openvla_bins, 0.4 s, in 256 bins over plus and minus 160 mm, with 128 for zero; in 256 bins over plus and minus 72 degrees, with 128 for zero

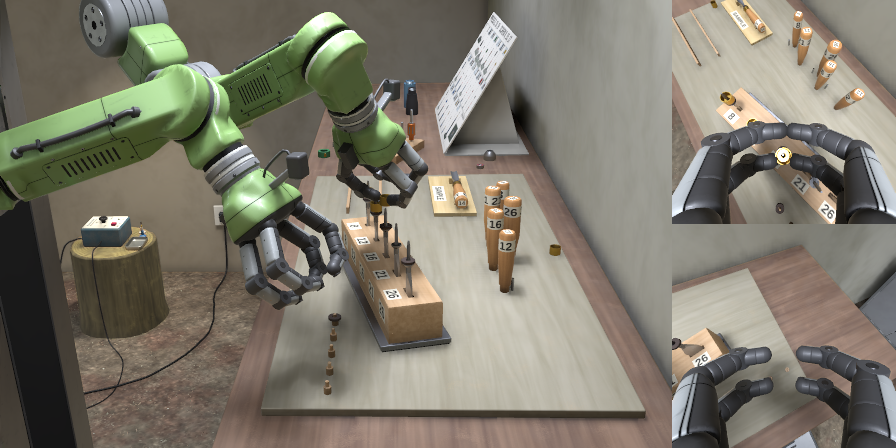R -18 73 869, 59 81 0, -47 35 -81, 23, tips 18 -19 131, 18 20 131, -18 19 130, -18 -20 131. L 79 -43 1093, 35 62 70, 78 22 -58, 0, tips 18 9 130, 18 -4 130, -18 -14 130, -18 14 131. Base. Camera 535, -3 -93 -38

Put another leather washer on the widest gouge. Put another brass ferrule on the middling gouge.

128 128 128 128 128 128 48 128 128 128 128 128 128 128 128 128 128 128 128 128 140 133 128 128 128 0 128 128 128 128 128 128 128 128 128 128 128 128 128 128 128
